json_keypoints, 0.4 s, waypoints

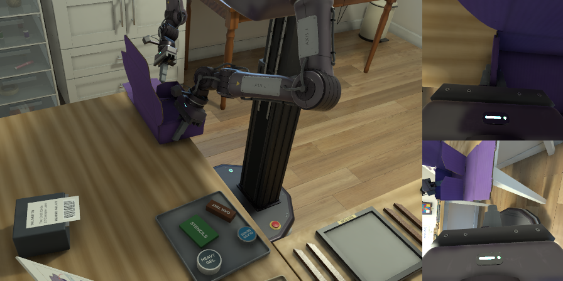R 239 -281 790, 43 71 -56, 20 -68 -71, 0. L 357 94 823, 50 0 -87, -1 -100 0, 9. Base. Camera 788 1008 1623, -41 -66 -63, -88 48 7
{"right": {"points": [187.2, -366.2, 856.9, 237.1, -274.4, 797.0, 241.0, -288.0, 782.9]}, "left": {"points": [297.2, 93.9, 926.9, 356.5, 79.3, 822.6, 356.8, 107.9, 822.7]}, "base": [0.0, 0.0, 0.000]}

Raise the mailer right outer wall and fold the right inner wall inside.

{"right": {"points": [216.8, -356.1, 838.9, 266.9, -264.6, 778.7, 270.9, -278.5, 764.3]}, "left": {"points": [297.4, 94.9, 922.7, 357.9, 85.0, 819.1, 358.0, 105.0, 819.2]}, "base": [0.0, -0.3, -0.001]}
